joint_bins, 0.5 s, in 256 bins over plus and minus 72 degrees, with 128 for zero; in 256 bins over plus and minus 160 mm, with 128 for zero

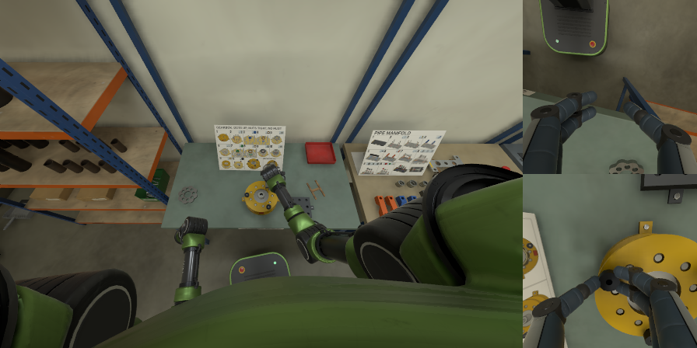R joints -13 5 78 -18 -47 -151, 547 -139 910, -1 0 -100, -99 14 1, 16, tips 0 -20 144, 12 13 146, -12 14 146. L joints -4 -25 109 -40 -88 -84, 295 277 929, -1 0 -100, 1 100 0, 35, tips 0 27 146, 12 -25 147, -12 -25 147. Torso joints 839. Base. Head -11 60. Camera 98 -12 1828, 49 -9 -87, -19 -98 0

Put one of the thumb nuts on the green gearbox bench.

128 128 128 128 128 128 4 128 120 135 128 134 132 128 134 132 127 128 128 128 128 128 70 128 128 128 128 128 128 128 128 128 128 128 128 128 128 128
